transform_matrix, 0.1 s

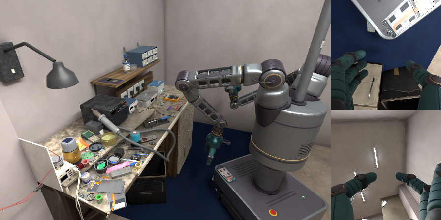R 687 -114 975, 13 16 98, 63 75 -21, 58, tips 0 -44 218, 37 159 211, 0 42 221, -37 165 206. L 339 291 390, 11 9 -99, -78 63 -4, 129, tips 0 80 232, 37 -77 235, 0 -77 234, -37 -76 235. Camera -701 1115 1503, 81 -34 -47, -39 -92 -1
right matrix: 0.764 0.631 0.134 0.687 -0.645 0.748 0.157 -0.114 -0.001 -0.206 0.978 0.975; gripper: 0.058; thumb: 0.000 -0.044 0.218; index: 0.037 0.159 0.211; middle: 0.000 0.042 0.221; ring: -0.037 0.165 0.206
left matrix: -0.617 -0.779 0.115 0.339 -0.775 0.626 0.086 0.291 -0.138 -0.036 -0.990 0.390; gripper: 0.129; thumb: 0.000 0.080 0.232; index: 0.037 -0.077 0.235; middle: 0.000 -0.077 0.234; ring: -0.037 -0.076 0.235

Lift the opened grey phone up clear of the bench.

right matrix: 0.764 0.631 0.134 0.687 -0.645 0.748 0.157 -0.114 -0.002 -0.206 0.978 0.975; index: 0.037 0.166 0.205; ring: -0.037 0.164 0.207
left matrix: -0.482 -0.872 0.086 0.308 -0.871 0.488 0.063 0.274 -0.097 -0.045 -0.994 0.390; middle: 0.000 -0.077 0.235; ring: -0.037 -0.077 0.235
